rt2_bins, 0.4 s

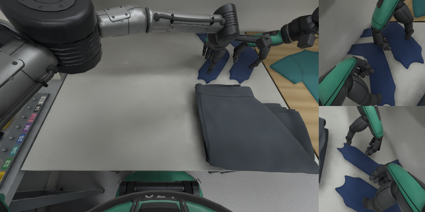R 583 -348 845, 0 1 -100, 59 81 1, 46, tips 15 16 124, 21 77 125, 4 78 125, -12 78 122, -27 80 109. L 569 -211 847, -2 1 -100, -92 39 2, 56, tips 15 -11 124, 21 -81 125, 4 -84 125, -13 -84 122, -28 -83 110. Base. Head 0 48. Camera 163 0 1210, 50 0 -86, 0 -100 0

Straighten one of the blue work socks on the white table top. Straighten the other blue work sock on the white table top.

0 129 127 120 126 129 133 176 129 136 126 128 122 127 128 124 127 128 125 128 128 125 128 132 121 118 127 128 131 135 128 127 128 128 129 128 128 130 128 128 129 128 128 128 128 128 128 128 128 128
